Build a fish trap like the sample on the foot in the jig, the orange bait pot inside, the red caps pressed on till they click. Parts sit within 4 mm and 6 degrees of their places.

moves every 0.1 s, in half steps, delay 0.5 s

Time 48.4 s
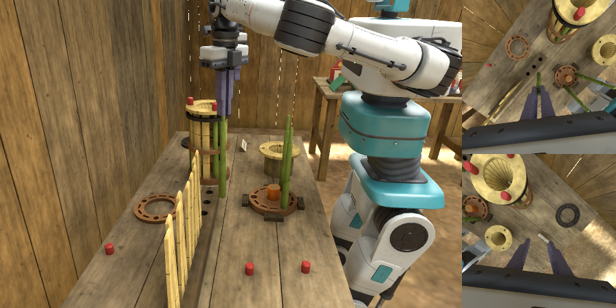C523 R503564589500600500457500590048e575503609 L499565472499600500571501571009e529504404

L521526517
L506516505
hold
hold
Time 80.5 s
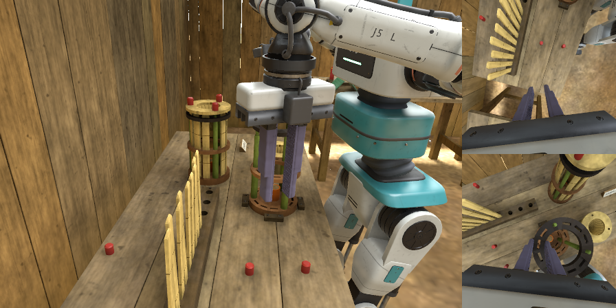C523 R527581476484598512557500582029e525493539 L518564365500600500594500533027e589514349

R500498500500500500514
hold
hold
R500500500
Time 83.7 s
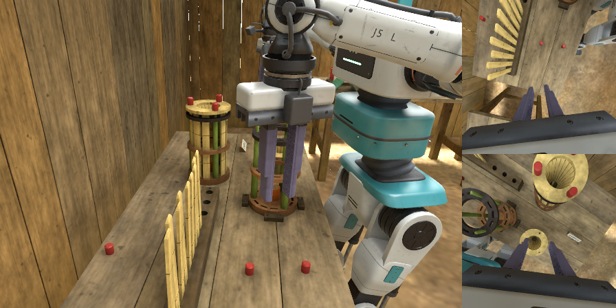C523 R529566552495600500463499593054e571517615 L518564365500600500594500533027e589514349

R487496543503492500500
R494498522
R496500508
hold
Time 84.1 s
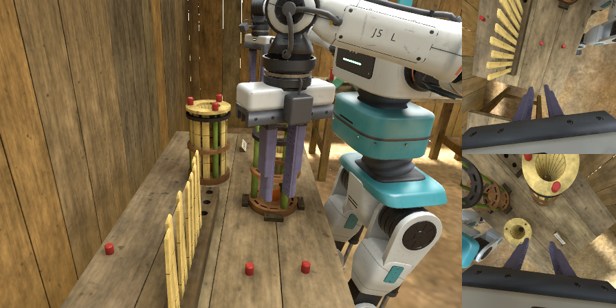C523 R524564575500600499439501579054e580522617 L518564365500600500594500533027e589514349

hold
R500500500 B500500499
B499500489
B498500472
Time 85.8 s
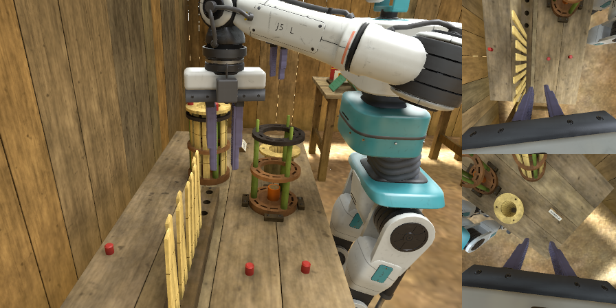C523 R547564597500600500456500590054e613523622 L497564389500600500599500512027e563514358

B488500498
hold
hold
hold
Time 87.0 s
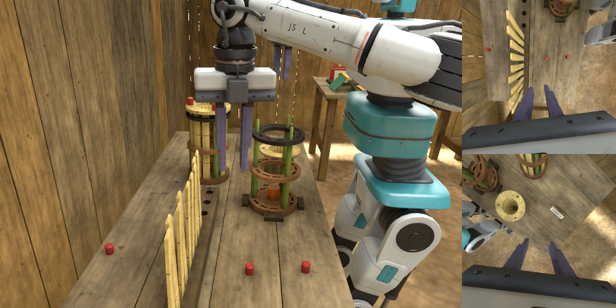C523 R551564597500600500456500590054e617523622 L500564389500600500599500512027e566514358

L466512584500510500500
L464514591500510500500
L462514595500510500500e440492556
L462514595501512502500e444488561
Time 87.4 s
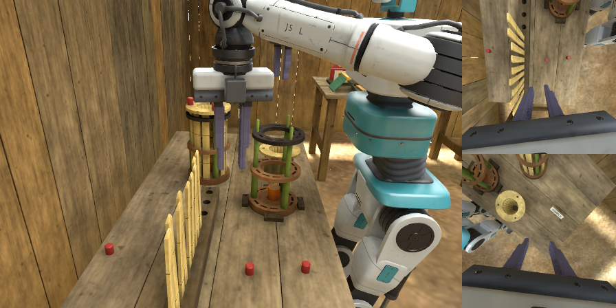C523 R551564597500600500456500590054e617523622 L499565393500600500599500511027e563513360

L464514594501512502500
L464514591501512502500
L466518587501510502500
L470520576500508500500
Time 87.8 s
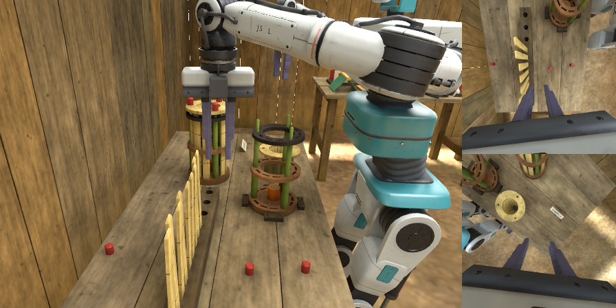C523 R551564597500600500456499590054e617523622 L490568414501600500600499502027e550512371

L479522549500506500500
L490522523
L498516507
hold
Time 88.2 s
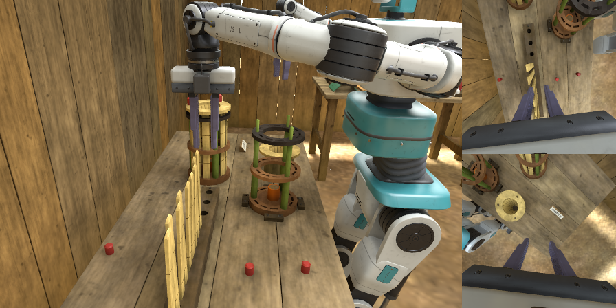C523 R551564597500600500456500590054e617523622 L483571434500600500600500493027e539512385

L500500500
hold
hold
hold
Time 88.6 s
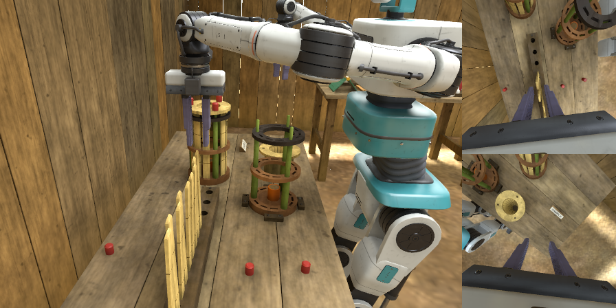C523 R551564597500600500456500590054e617523622 L480576441501600500600499490027e535514392

hold
L500508500
L501518502500498500500
L501524502
L500524500e502506496
L500522500e502504496
L500518500e502506496
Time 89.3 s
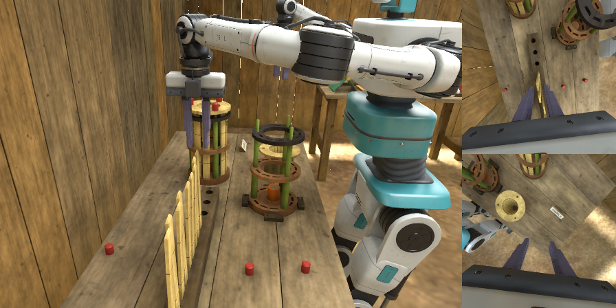C523 R551564597500600500456500590054e617523622 L480576441500600500600500491027e535514391

Le500502500
L500504500
hold
L500500500500500500472
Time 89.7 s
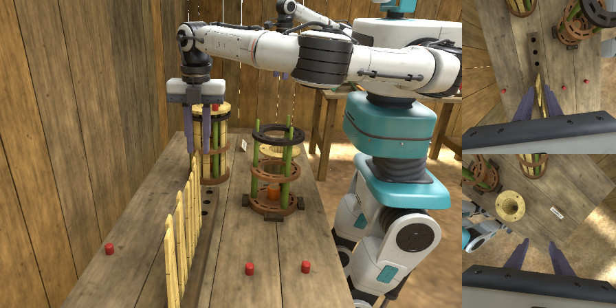C523 R551564597500600500456500590054e617523622 L480581441500600500600500491027e535516391

L500500500
hold
hold
hold
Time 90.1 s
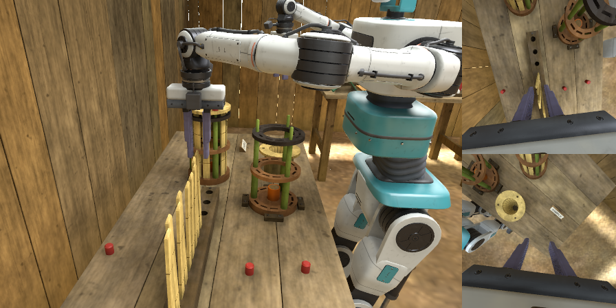C523 R551564597500600500456500590054e617523622 L480583442500600500600500491027e535516391

hold
hold
hold
L500486500
L500466500
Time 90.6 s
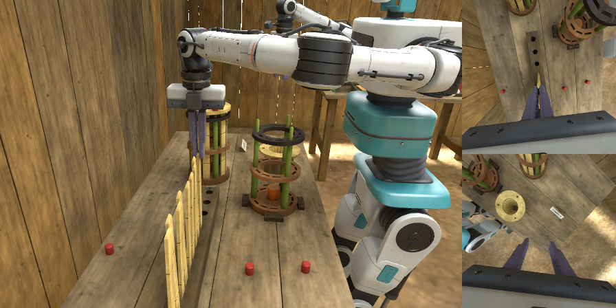C523 R551564597500600500456500590054e617523622 L480583442501600500600500491005e535516391

L500436500
L502414503
L508400514
L512398526e502446526
L519400538
L524404544
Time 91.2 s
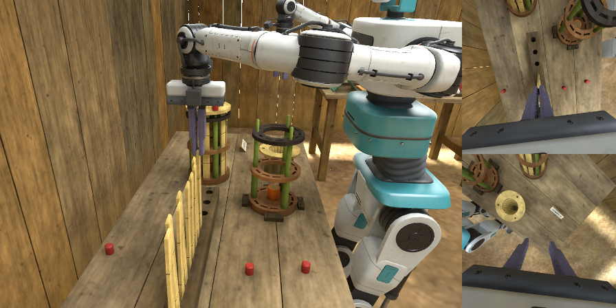C523 R551564597500600500456500590054e617523622 L480575441500600500600500492005e535513391

L525406549
L526408550e507444548
L528408552e515434552
L531408550e522430551
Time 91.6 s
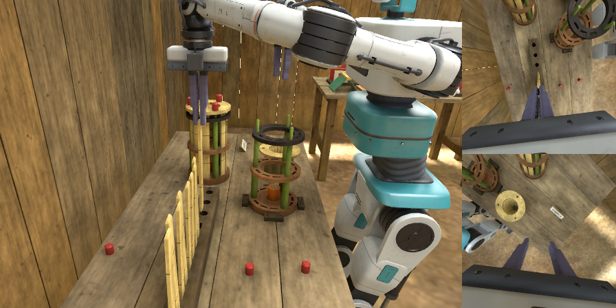C523 R551564597500600500456500590054e617523622 L482556445500600500600500492005e536503396

L539416551500502500500e529432548
L553426552e532440538
L571442549e533452517
L587460544e537454499
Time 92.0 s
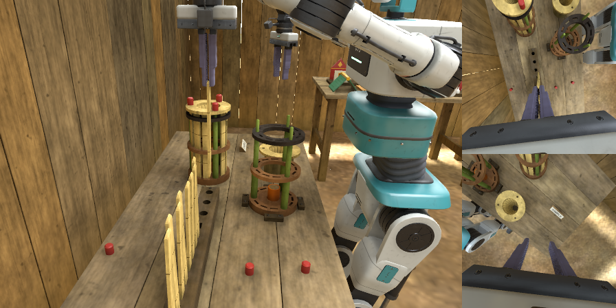C523 R551564597500600500456500590054e617523622 L488533458501600500600499491005e537491407

L596480539e536462487
L601492536e529472482
L604500533e524478482
L606500532e523480487
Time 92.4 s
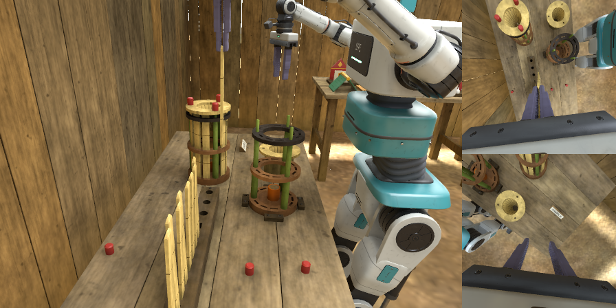C523 R551564597500600500456500590054e617523622 L500517469500600500600500491005e544477415

L604500533e525480496
L605500535e524478502
L601504533e515484506
L589510530e512490509
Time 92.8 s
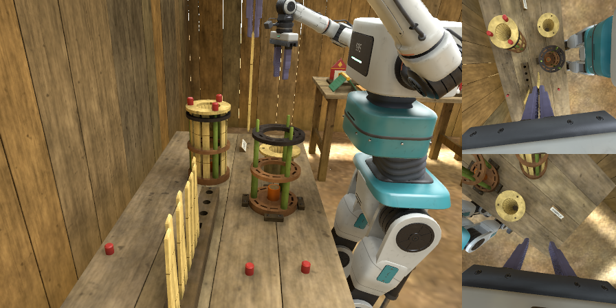C523 R551564597500600500456500590054e617523622 L519514476500600500600500491005e551470412

L557518519
L530522510
L510514503
hold
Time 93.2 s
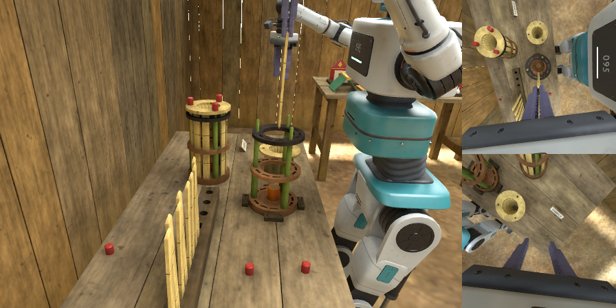C523 R551564597500600500456500590054e617523622 L541514483500600500600500491005e556465412

L498500501
hold
hold
hold
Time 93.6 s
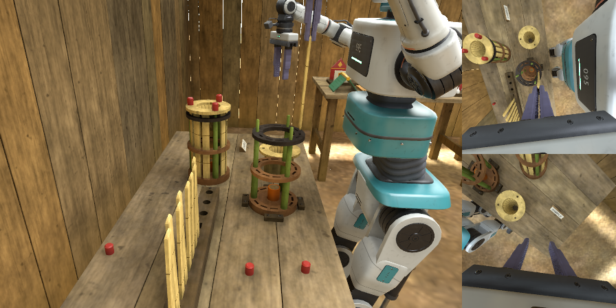C523 R551564597500600500456500590054e617523622 L553518487500600500600500491005e557465413

hold
L500510500
L500520503
L500526503
L500532500
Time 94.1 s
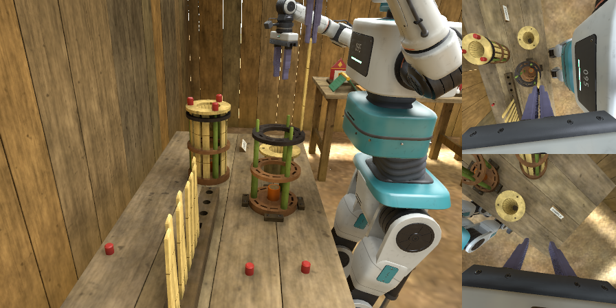C523 R551564597500600500456500590054e617523622 L552518487501600500600499491005e556465413

L500548500e491510492
L500568500e487512493
L500586500e479520493
L500592500e476524498
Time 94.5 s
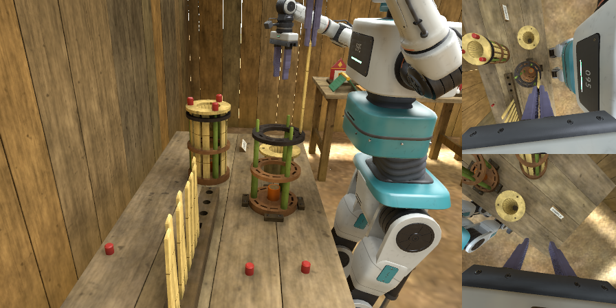C523 R551564597500600500456500590054e617523622 L552522487500600500600500490005e555466413

L500584500502500499500e478522502
L500570500e481516502
L500560500
L500558500
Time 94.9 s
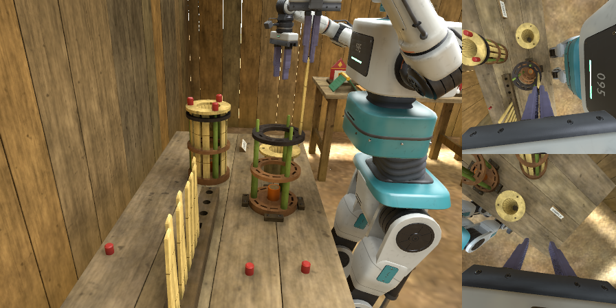C523 R551564597500600500456500590054e617523622 L552539487501600500600499491005e552469412

L500570500
L500586500e481522517
L500590500
L500584500
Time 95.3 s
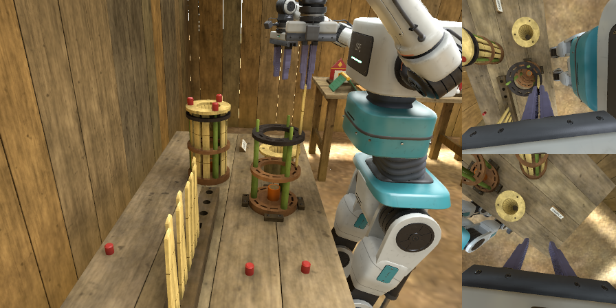C523 R551564597500600500456500590054e617523622 L552554487501600501600499491005e548473413

L500566500
L500546500
L500532500e495506514
L500526500
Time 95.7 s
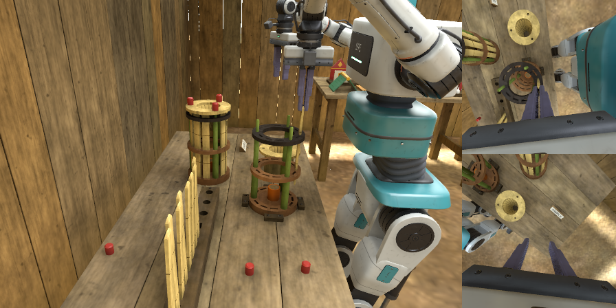C523 R551564597500600500456500590054e617523622 L552572487501600501600499491005e543478416

L500516500
hold
hold
L500500500500500500511
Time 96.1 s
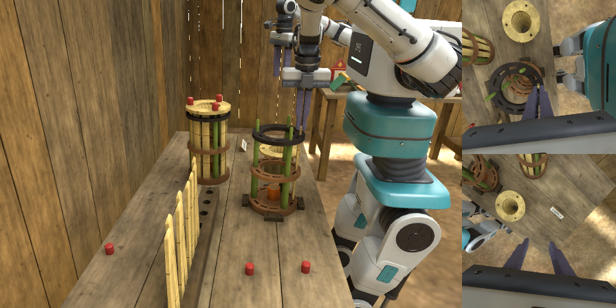C523 R551564597500600500456500590054e617523622 L552582487501600501600499491005e540483420

hold
hold
hold
L500498500
L500486500
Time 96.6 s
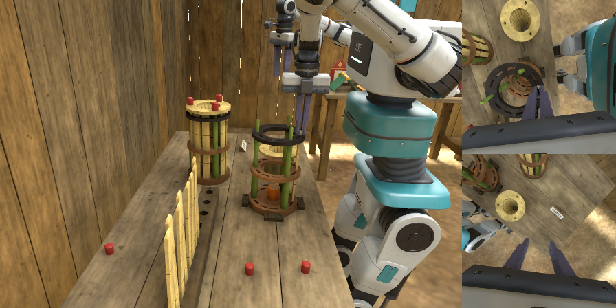C523 R551564597500600500456500590054e617523622 L552584487501600501600499491005e540483420

L497470500
L492446493
L481430485500500500512
L456438466e517488444
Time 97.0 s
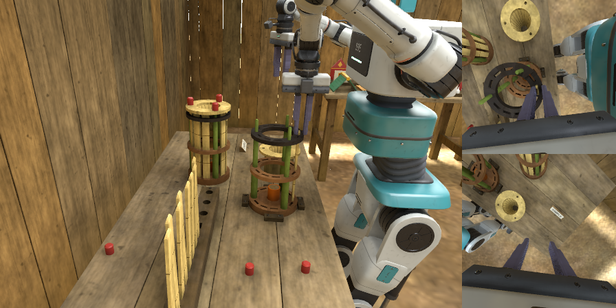C523 R551564597500600500456500590054e617523622 L553583487501600501600499491016e540483420

L432458449
L420478438
L416494434
L414502435e507524447
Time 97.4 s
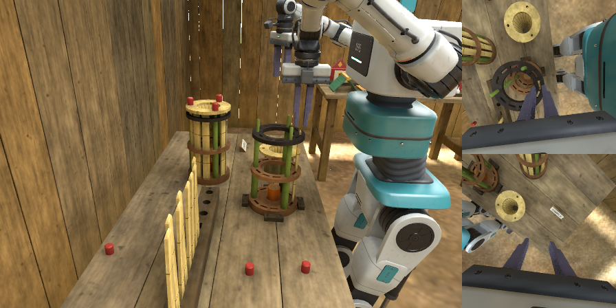C523 R551564597500600500456500590054e617523622 L549571485501600501600500491016e542480414

L414506435
L414508435
L414510435
L414510435e502520473
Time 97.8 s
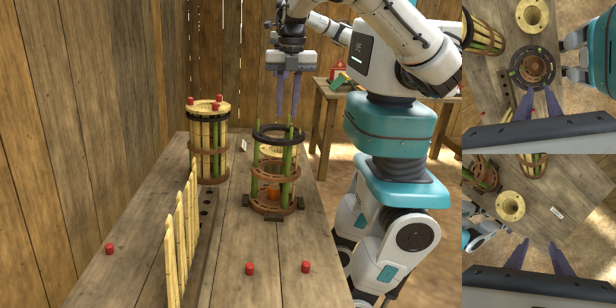C523 R551564597500600500456500590054e617523622 L532567471501600501600499491028e544484399

L415508436
L415508436
L414510435
L414510435
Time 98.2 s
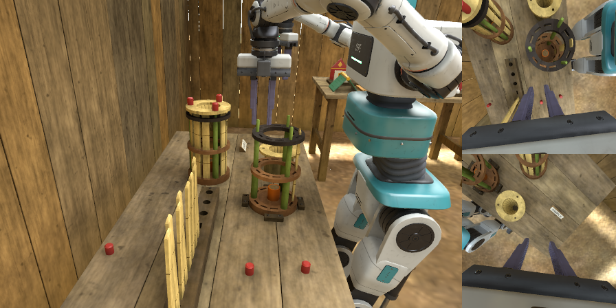C523 R551564597500600500456500590054e617523622 L513569457502600501600499491028e544490390

L418510437e491516505
L425514442498498504500
L436522453
L462534474
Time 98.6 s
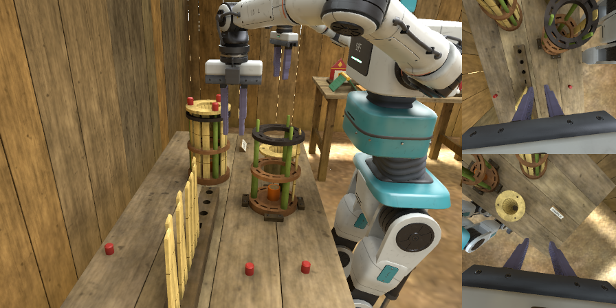C523 R551564597500600500456500590054e617523622 L495571443502600501600498491028e544495386

L485542491
L497540500
L500532500
L500518500
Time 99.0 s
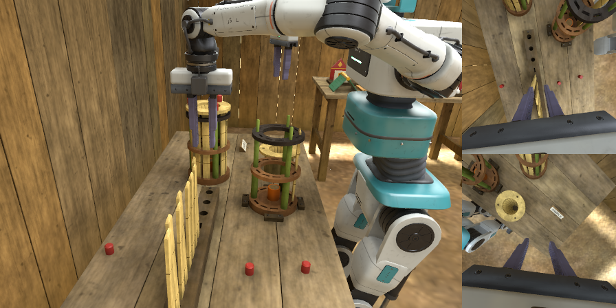C523 R551564597500600500456500590054e617523622 L480575431501600501600499491028e541500388

hold
hold
L501500502500500500472
hold
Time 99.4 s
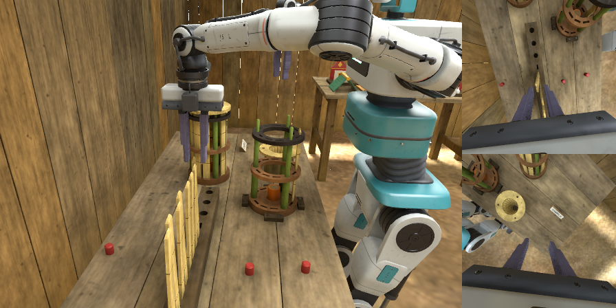C523 R551564597500600500456500590054e617523622 L479582431500600500600500491028e540504388

hold
hold
hold
hold
hold
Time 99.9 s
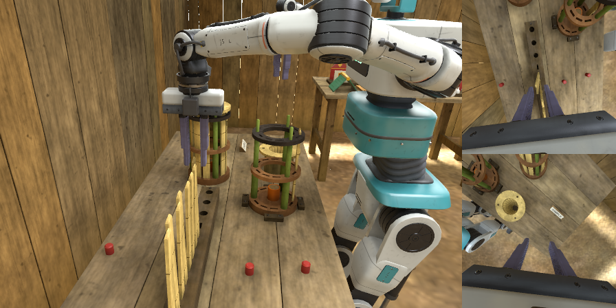C523 R551564597500600500456500590054e617523622 L479583431500600500600500491025e540504387

hold
L500486500
L500470500e502480506
L498442501
L500420503
L506406508500494500500
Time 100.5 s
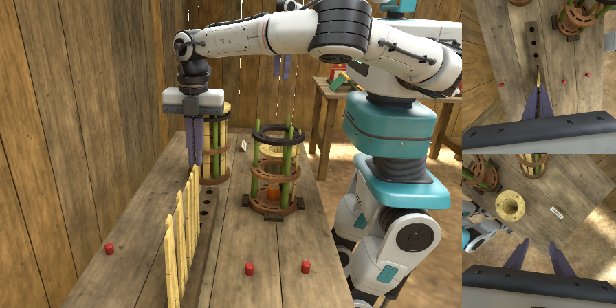C523 R551564597500600500456500590054e617523622 L479583431500600500600500491005e540504387

L515404516500486500500e513456513
L527408532500482500500e513452517
L540416545499482498500e513456517
L547426555499482498500e513460517
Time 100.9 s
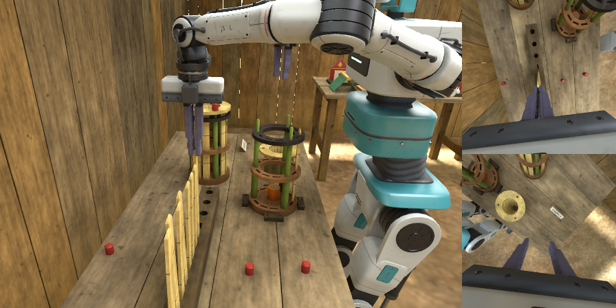C523 R551564597500600500456500590054e617523622 L479571431500600500600500491005e541499388

L551434559502484499500e513460520
L553440562502484499500e516462523
L557444564500482500500
L559446566500482500500
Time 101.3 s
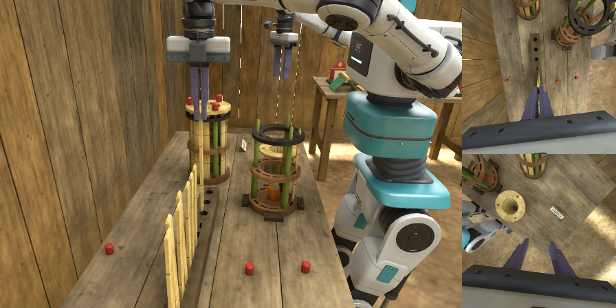C523 R551564597500600500456500590054e617523622 L485551437500600500600500503005e544490391

L557446567502482499500
L558448569502482499500e515462539
L558450569500482500500e519460544
L558448569500482500500e520462545
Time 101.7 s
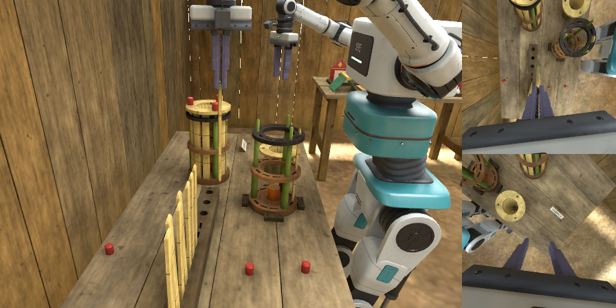C523 R551564597500600500456500590054e617523622 L498536453499600500598501518005e547481396

L557450567502484499500e520466545
L554458560502484499500
L546468553500486500500
L530490535
